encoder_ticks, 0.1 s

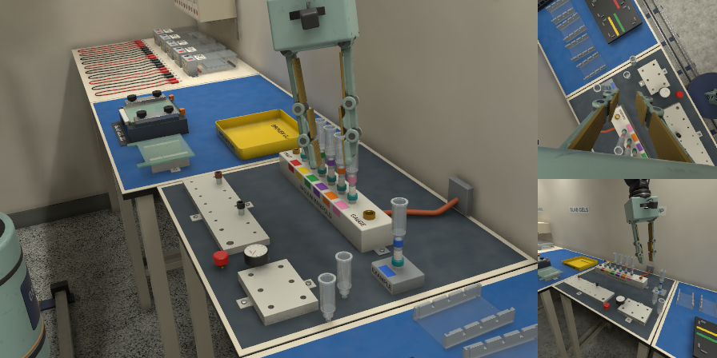R joints 28 24 97 -15 53 -73, 678 -424 229, 0 -24 -97, -80 58 -14, 41. Torso joints 21. Base. Camera 307 -1204 600, 29 85 -44, 93 -35 -7
2365,2325,3151,1873,2655,1222,41,21,0,0,2048

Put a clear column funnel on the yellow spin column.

2432,2368,3121,1969,2662,1148,41,21,0,0,2048
